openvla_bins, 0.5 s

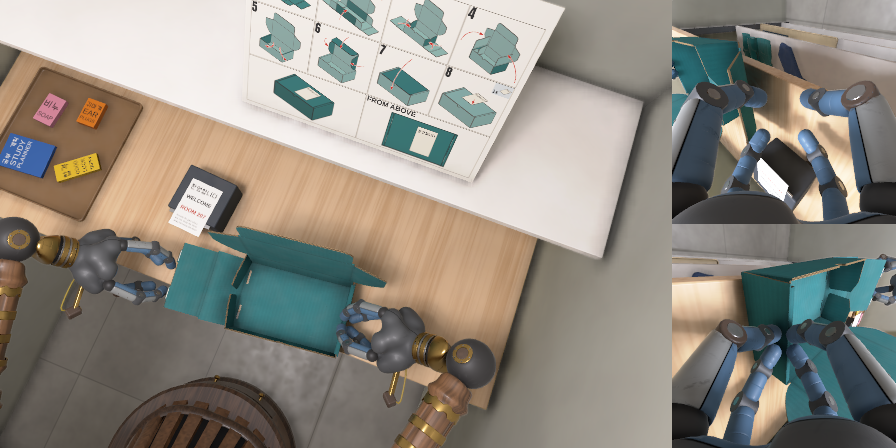R 29 210 1031, -71 -9 70, -26 -89 -38, 17, tips 0 -18 179, 17 0 178, 0 18 179, -18 0 179. L -388 110 1073, 67 29 68, -67 63 39, 59, tips 0 39 179, 40 0 179, 0 -39 179, -40 0 179. Base. Camera 1134, 0 -22 -97

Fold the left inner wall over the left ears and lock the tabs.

128 128 128 128 128 128 3 128 128 128 129 128 129 127 128 129 127 128 128 180 135 94 128 125 128 29 128 118 128 113 128 128 128 139 128 143 128 128 128 128 128
